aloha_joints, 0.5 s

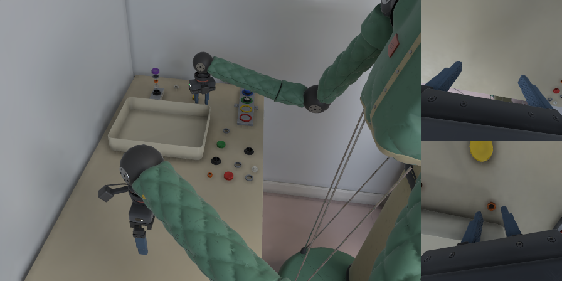R joints 11 20 6 91 18 -104 57, 702 -488 847, 0 0 -100, -89 -45 0, 36. L joints 47 57 -54 108 68 -94 43, 716 369 1075, 0 0 -100, 0 -100 0, 110. Torso joints 916. Base. Camera 542 867 1803, 6 -75 -65, -99 -12 4
[0.816, 0.999, -0.943, 1.886, 1.194, -1.644, 0.746, 1.00, 0.195, 0.341, 0.111, 1.584, 0.321, -1.807, 1.002, 0.33, 0.916, 0.000, 0.000, 0.000]

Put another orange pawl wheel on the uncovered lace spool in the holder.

[0.817, 0.999, -0.943, 1.885, 1.194, -1.644, 0.745, 1.00, 0.193, 0.342, 0.111, 1.580, 0.321, -1.801, 0.998, 0.33, 0.916, 0.000, 0.000, 0.001]
